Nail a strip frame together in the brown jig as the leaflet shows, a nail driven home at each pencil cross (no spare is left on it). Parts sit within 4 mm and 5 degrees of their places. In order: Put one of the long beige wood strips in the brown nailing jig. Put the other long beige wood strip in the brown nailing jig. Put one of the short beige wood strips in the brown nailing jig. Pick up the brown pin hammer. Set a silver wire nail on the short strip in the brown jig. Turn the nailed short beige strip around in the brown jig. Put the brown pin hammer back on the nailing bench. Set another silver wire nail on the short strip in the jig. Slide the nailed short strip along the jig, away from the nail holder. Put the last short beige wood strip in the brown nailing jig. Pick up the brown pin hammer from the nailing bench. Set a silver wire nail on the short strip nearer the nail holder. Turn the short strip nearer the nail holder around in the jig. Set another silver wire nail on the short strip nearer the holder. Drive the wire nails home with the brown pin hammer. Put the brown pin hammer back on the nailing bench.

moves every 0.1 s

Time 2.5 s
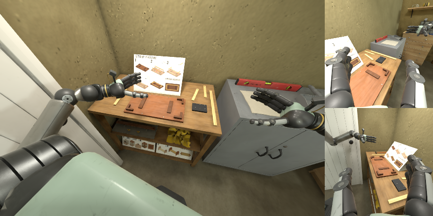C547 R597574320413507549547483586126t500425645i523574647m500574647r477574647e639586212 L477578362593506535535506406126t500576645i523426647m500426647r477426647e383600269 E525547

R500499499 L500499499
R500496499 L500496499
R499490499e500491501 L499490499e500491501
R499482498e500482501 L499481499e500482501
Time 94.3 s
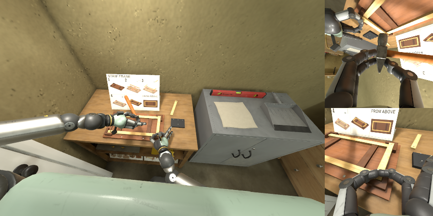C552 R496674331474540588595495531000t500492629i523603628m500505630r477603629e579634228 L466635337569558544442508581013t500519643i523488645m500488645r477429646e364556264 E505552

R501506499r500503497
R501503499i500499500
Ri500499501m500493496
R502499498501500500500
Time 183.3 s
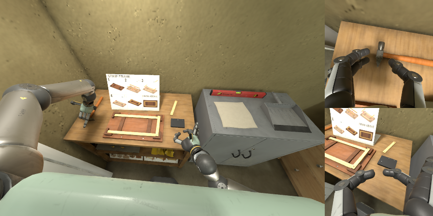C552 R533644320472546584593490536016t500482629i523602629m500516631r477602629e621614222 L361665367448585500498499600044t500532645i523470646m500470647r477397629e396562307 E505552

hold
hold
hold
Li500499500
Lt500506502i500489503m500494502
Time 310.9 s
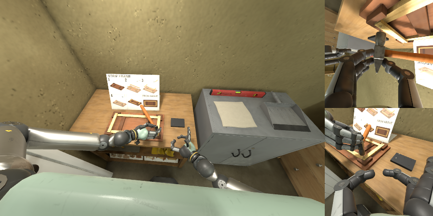C552 R526661316450537578582493557016t500482629i523603629m500516630r477603629e625611222 L496651334572546552439505579014t500513644i523481645m500482645r477469647e380580283 E505552

L508482505e500496503
L479572485e509530491
L487539489e503515494
L516439508e494474508
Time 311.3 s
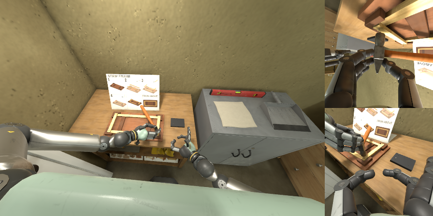C552 R526661316450537578582493557016t500482629i523603629m500516630r477603629e625611222 L494656333571547552439505579014t500513644i523481645m500482645r477469647e380582282 E505552

L516454507e497482508
L488542492e505518495
L479567484i500512495
L505476501m500515494
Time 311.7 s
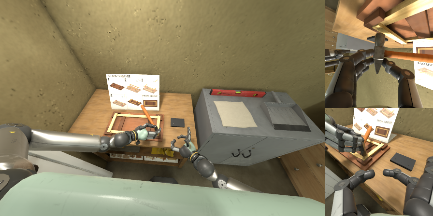C552 R526660316450537578582493557016t500482629i523603629m500516630r477603629e624611222 L493658333572546553439505579014t500513644i523482645m500482645r477469647e380583282 E505552

L519437508i500514495m500514495e495473510
L502499501e502500503
L478575483e509530492
L493519493e501509496
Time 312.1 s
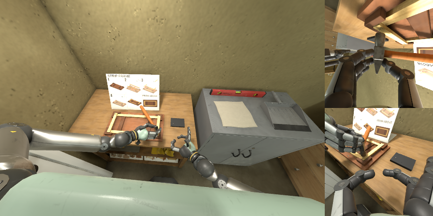C552 R526660316450537578582493557016t500482629i523603629m500516630r477603629e624611222 L493659333572544553439505579014t500513644i523481645m500482645r477469647e380583282 E505552

L518433509e494471509
L512466507e499488506
L482561488e508525493
L482556485i500513495
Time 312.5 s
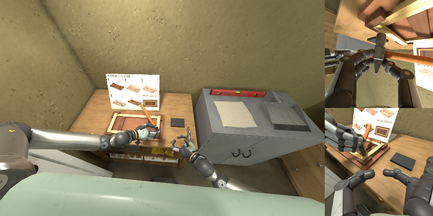C552 R526661316450537578582493557016t500482629i523603629m500516630r477603629e624611222 L493659334572544553439505579014t500514644i523481645m500482645r477469647e380582283 E505552

L513451506
L519444507
L495519497e504508500
L477573484e508527493
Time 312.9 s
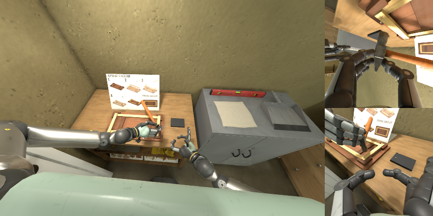C552 R526661316450537578582493556016t500482629i523603629m500516630r477603629e624611222 L493658333571547552439505579013t500513643i523482645m500482645r477469647e379579283 E505552

L499498497
L519434508
L508481505e500493505
L479572485e509528493
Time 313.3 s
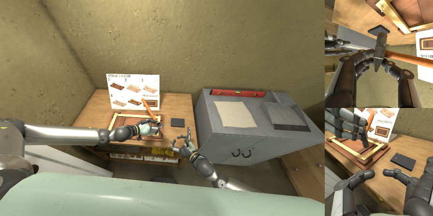C552 R526661316450537578582493556016t500482629i523603629m500516630r477603629e624611222 L495654334571547552439505579013t500513643i523482645m500482645r477469647e379577284 E505552

L487540488e504516495
L516438507e494474508
L516454508
L488543492
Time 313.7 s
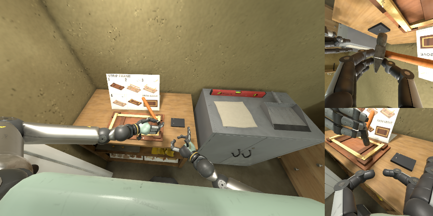C552 R526661316450537578582493556016t500482629i523603629m500516630r477603629e624611222 L496649335571547552439505579014t500513643i523482645m500482645r477469647e379576284 E505552

L480567484i500512496m500515495
L506472501e498489504
L519438507i500514495m500514495e495471512
L503498502e502500502
